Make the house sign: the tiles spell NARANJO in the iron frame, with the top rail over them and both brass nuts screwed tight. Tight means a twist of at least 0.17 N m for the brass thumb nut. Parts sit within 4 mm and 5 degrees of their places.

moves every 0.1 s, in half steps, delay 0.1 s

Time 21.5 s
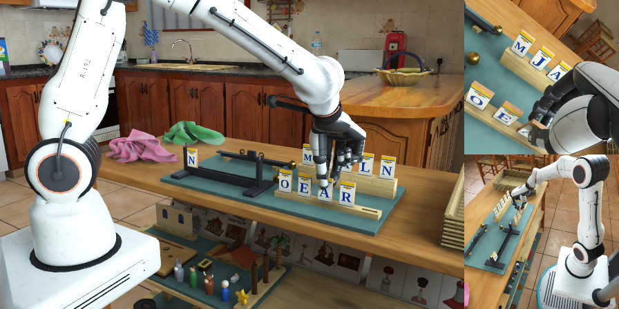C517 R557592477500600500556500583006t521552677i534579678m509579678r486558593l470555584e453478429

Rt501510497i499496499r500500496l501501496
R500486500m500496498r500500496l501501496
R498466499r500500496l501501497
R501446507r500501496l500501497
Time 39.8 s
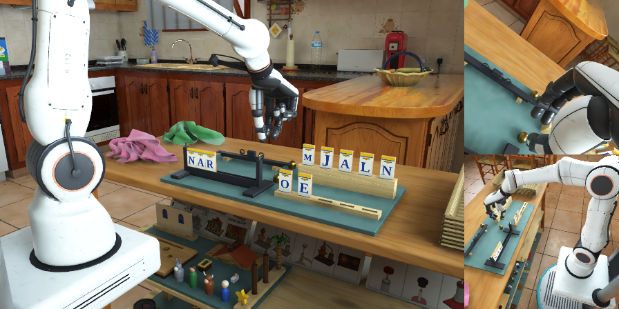C517 R527572518499600500555500583024t521544677i533589678m509589678r486557594l470556584e432473430

R607498476
R607498476
R610496476
R610498476
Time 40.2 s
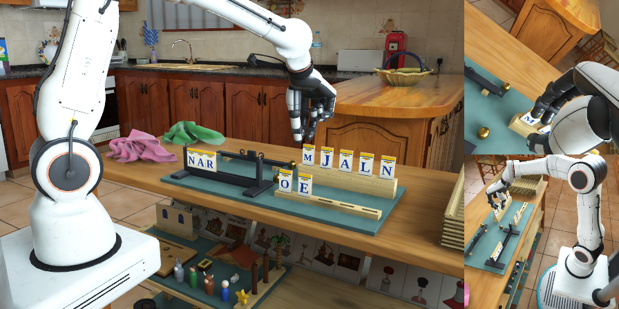C517 R551572513499600500555501583024t521544677i533589678m509589678r486557594l470556584e447477436

R607500476
R603506477
R578522482
R547540490
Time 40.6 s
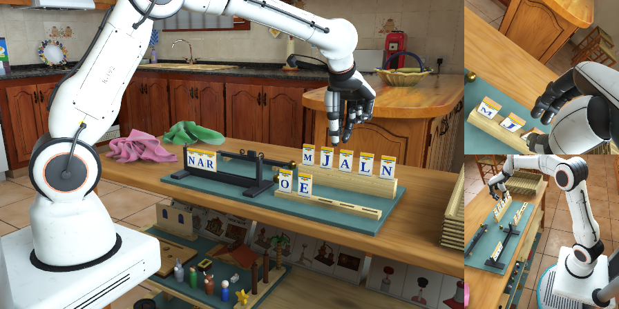C517 R574573507499600500555501583024t521544677i533589678m509589678r486557594l470556584e465485440

R518546495500502496500
R504542497
R496524500
hold
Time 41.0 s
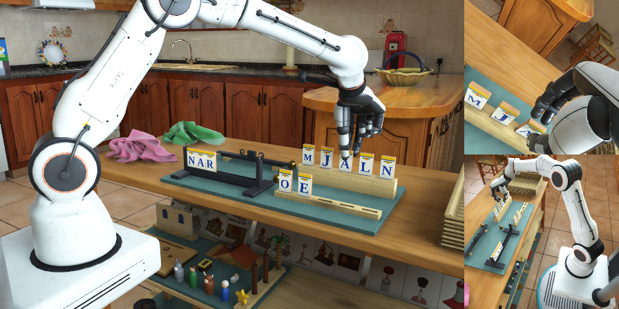C517 R579583507500600500556500583024t521544677i533589678m509589678r486557594l470556584e471489441

hold
hold
hold
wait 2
R496496500
